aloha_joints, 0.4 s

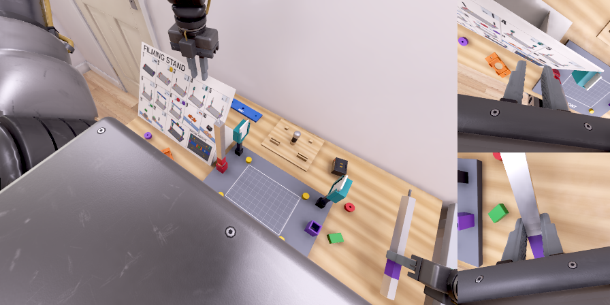R joints 87 69 -117 136 -41 -23 -55, 375 -295 77, 26 35 -90, 33 -91 -26, 19. L joints 133 54 -126 120 -78 20 -13, 437 389 278, 1 0 -100, 29 -96 0, 22. Torso joints 713. Base. Camera 105 40 633, 41 30 -86, 59 -81 0
[2.323, 0.938, -2.201, 2.098, -1.365, 0.358, -0.221, 0.20, 1.519, 1.211, -2.039, 2.371, -0.720, -0.406, -0.966, 0.17, 0.713, 0.000, 0.000, 0.000]

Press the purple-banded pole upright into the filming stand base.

[2.323, 0.938, -2.201, 2.099, -1.365, 0.357, -0.220, 0.20, 1.396, 1.324, -1.991, 2.415, -0.423, -0.334, -1.369, 0.00, 0.713, 0.000, 0.000, 0.000]
